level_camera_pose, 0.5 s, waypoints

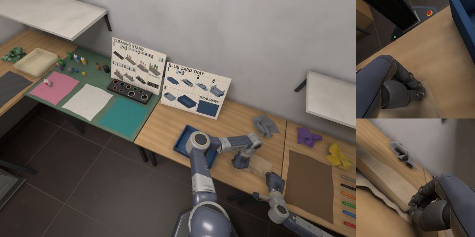R 570 982 190, 22 88 41, 32 -47 82, 0, tips 16 48 121, 22 56 125, 5 49 123, -12 49 122, -27 51 109. L 388 981 286, 9 94 34, 23 -35 91, 0, tips 12 -44 125, 22 -48 125, 3 -51 127, -13 -47 122, -28 -50 109. Base. Camera 1004, 4 86 50, 100 -5 0
R643745298522588541532453582000t500500500i500500500m500500500r500500500l500500500 L597745321509594534523465591000t500500500i500500500m500500500r500500500l500500500 B500500500

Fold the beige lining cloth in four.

R643745296522588541532453582020t499478504i499511499m499518502r500516500l500516500 L596745320509594534523465591008t505512499i498486500m502490497r500489500l501488500
